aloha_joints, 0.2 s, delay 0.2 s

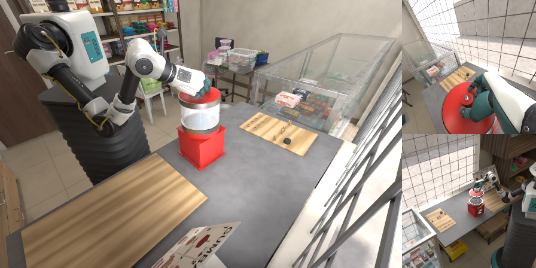R joints 35 9 116 38 -97 46, 549 -141 322, 10 71 -70, 99 -14 -1, 27, tips 15 18 125, 15 76 126, 6 44 73, -10 41 64, -21 38 58. Torso joints 432. Base. Camera 664 -738 584, -15 78 -61, 99 17 -3
[0.606, 0.162, 2.031, 0.656, -1.697, 0.810, 0.28, 0.015, 0.018, 0.125, 0.015, 0.076, 0.126, 0.006, 0.044, 0.073, -0.010, 0.041, 0.064, -0.021, 0.038, 0.058, 0.432, 0.000, 0.000, 0.000]

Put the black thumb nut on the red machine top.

[0.634, 0.149, 2.033, 0.636, -1.735, 0.820, 0.29, 0.015, 0.018, 0.125, 0.015, 0.077, 0.126, 0.006, 0.044, 0.074, -0.010, 0.040, 0.066, -0.021, 0.039, 0.058, 0.432, 0.000, 0.000, 0.000]
